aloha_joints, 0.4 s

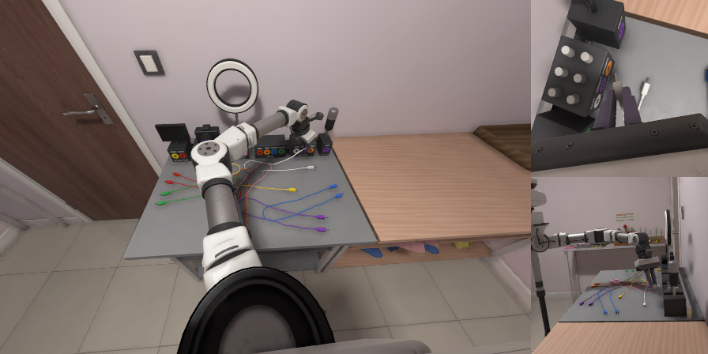R joints -21 91 90 74 86 64 8, 881 -258 903, 22 -38 -90, -87 -49 -1, 12. Torso joints 621. Base. Camera 249 -8 1412, 67 -6 -74, -9 -100 0
[-0.363, 1.580, 1.578, 1.295, 1.503, 1.113, 0.140, 0.11, 0.621, 0.000, 0.000, 0.000]

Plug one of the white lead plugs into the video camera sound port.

[-0.591, 1.664, 1.550, 1.488, 1.521, 1.140, -0.089, 0.00, 0.618, 0.000, 0.000, 0.000]
